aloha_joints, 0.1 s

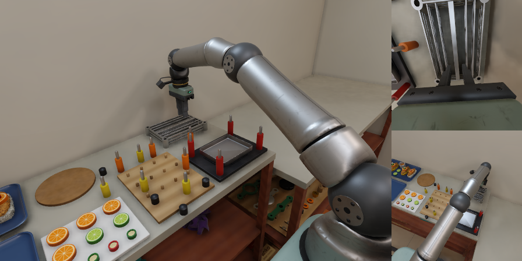R joints 14 59 9 43 -7 78 -97, 732 -135 76, 0 0 -100, 100 -2 0, 25. Torso joints 485. Base. Camera 0 391 471, 69 -55 -47, -65 -76 -5
[0.248, 1.030, 0.150, 0.759, -0.131, 1.358, -1.696, 0.23, 0.485, 0.000, 0.000, 0.000]

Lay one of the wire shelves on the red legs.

[0.251, 1.045, 0.149, 0.801, -0.133, 1.301, -1.693, 0.23, 0.485, 0.000, 0.000, 0.000]
